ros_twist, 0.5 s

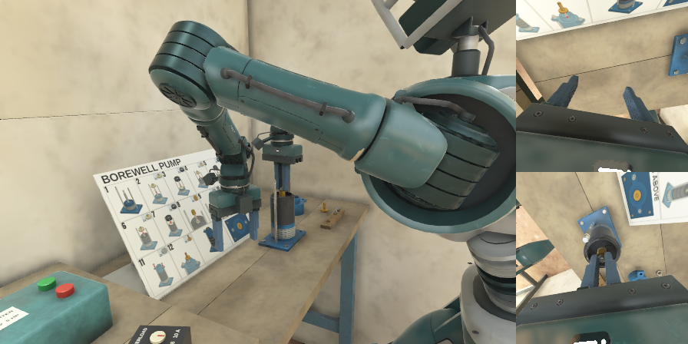R 445 -148 169, 1 -2 -100, 99 -16 1, 12. L 439 94 100, 1 -1 -100, -39 -92 0, 82. Base. Camera 37 639 410, 52 -83 -22, -85 -52 -3

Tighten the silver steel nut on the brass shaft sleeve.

right_twist: {linear: {x: 0.001, y: -0.001, z: 0.000}, angular: {x: 0.00, y: 0.00, z: 0.00}}
right_gripper: {position: 0.027}
left_twist: {linear: {x: 0.000, y: 0.000, z: 0.000}, angular: {x: 0.00, y: 0.00, z: 0.00}}
left_gripper: {position: 0.082}
cmd_vel: {linear: {x: 0.000, y: 0.000}, angular: {z: 0.000}}
